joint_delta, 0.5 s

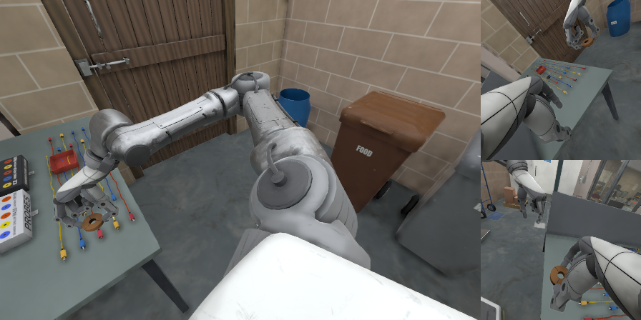R joints 60 71 -61 133 80 -47 37, 517 -128 241, -23 23 -95, 71 71 0, 24, tips 15 21 122, 17 74 124, 7 48 68, -11 46 60. L joints 98 73 -112 140 43 -36 66, 515 130 242, 0 0 -100, -71 71 0, 27, tips 14 -21 134, 16 -81 135, 7 -47 80, -11 -44 71. Torso joints 780. Base. Head -62 42. Camera 95 -77 666, 35 -65 -67, -88 -47 0

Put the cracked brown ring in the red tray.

R501498500501497498503485t504509498i501491497m500500500r500499501 L499503499501499502499499t500500500i500500500m500500500r500500499 B509432515 E501500
